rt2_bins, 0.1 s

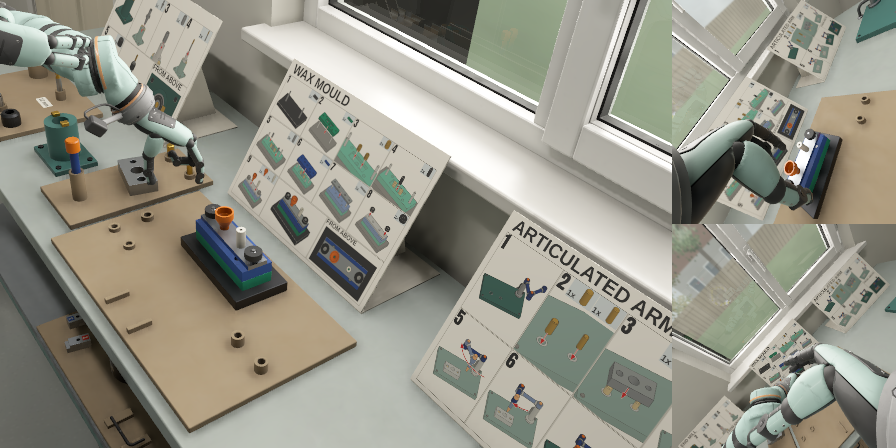R 352 100 502, 20 96 -17, 88 -26 -40, 81, tips 13 -10 103, 18 89 104, 3 90 105. L 501 204 219, 1 0 -100, -99 13 -1, 39, tips 13 -4 105, 13 -74 106, 5 -37 62. Camera 419 -736 827, 28 76 -59, 95 -29 9

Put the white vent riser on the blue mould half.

0 128 128 128 128 128 128 0 128 128 128 128 128 128 128 128 128 116 130 131 128 128 128 132 128 128 128 128 128 128 128 128 128
